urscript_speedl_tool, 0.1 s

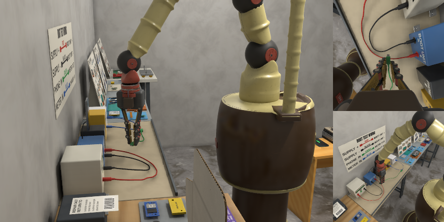R -124 453 1227, 2 100 0, -99 2 13, 12. Base. Camera 538, 0 27 96, 100 1 0

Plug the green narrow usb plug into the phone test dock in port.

speedl(in_tool([-0.124, 0.112, 0.003, -0.02, 0.03, 1.35]), a=5)
rq_move(255)
set_base([0.000, 0.000, 0.00])
